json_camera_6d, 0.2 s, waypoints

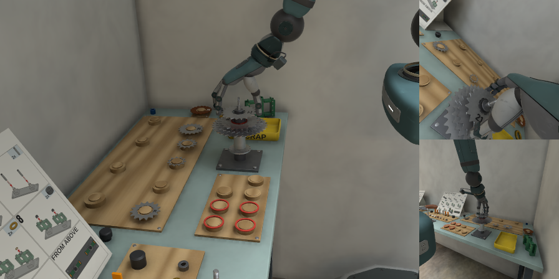R 73 -75 1037, 6 89 46, -97 -6 23, 85, tips 15 -4 125, 24 97 126, 7 96 125. Base. Camera 533, -5 -90 -44
{"arm": {"position": [0.073, -0.075, 1.037], "rotation": [-0.228, 0.456, -0.860, -0.972, -0.056, 0.228], "gripper": 0.085, "thumb": [0.015, -0.004, 0.125], "index": [0.024, 0.097, 0.126], "middle": [0.007, 0.096, 0.125]}, "base": [0.000, 0.000, 0.000]}

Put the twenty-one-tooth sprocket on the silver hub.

{"arm": {"position": [0.074, -0.073, 1.038], "rotation": [-0.230, 0.458, -0.859, -0.972, -0.065, 0.225], "gripper": 0.070, "thumb": [0.015, 0.003, 0.125], "index": [0.024, 0.093, 0.126], "middle": [0.007, 0.095, 0.125]}, "base": [0.000, 0.000, 0.000]}
